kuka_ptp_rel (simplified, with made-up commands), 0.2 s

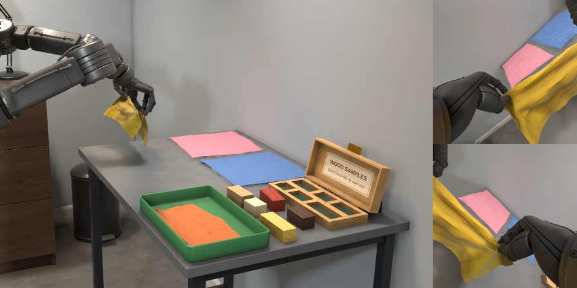R joints 113 9 -107 83 -106 71 -98, 599 38 963, 7 -1 -100, 100 -5 7, 0, tips 11 33 103, 19 41 105, 3 43 103, -11 39 102, -23 40 92. L joints 122 48 -119 98 78 -55 53, 609 223 964, 7 0 -100, -100 5 -7, 0, tips 18 -44 100, 18 -54 104, 4 -36 104, -10 -41 102, -23 -43 92. Torso joints 593. Base. Camera -101 -1665 1412, 47 84 -29, 87 -49 2

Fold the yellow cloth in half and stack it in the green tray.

R: PTP_REL {A1 0.05, A2 0.72, A3 0.00, A4 0.64, A5 -0.11, A6 -0.19, A7 0.08}
R: GRIP(0.2)
R: SET_thumb({thumb_x -0.4, thumb_y 0.9, thumb_z 0.3})
L: PTP_REL {A1 0.10, A2 -0.51, A3 0.07, A4 0.05, A5 -0.09, A6 -0.33, A7 0.45}
L: SET_little({little_x -0.2, little_y 1.1, little_z 0.0})
SET_base({forward 0.0, left -12.8, turn_left 0.02})
